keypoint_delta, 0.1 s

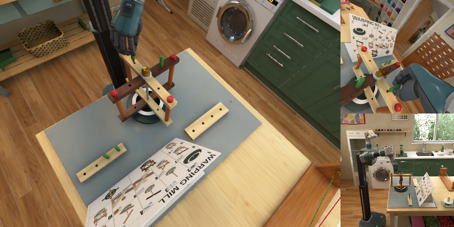R -86 423 422, -3 100 -7, -36 -8 -93, 5, tips 12 37 125, 22 56 125, 4 59 127, -13 69 122, -28 71 110. Base. Camera 726, 8 91 41, 100 -9 0

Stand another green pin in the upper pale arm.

R496503500507500494510501504t498511496i500500500m500491496r500500500l500500500 B500500500
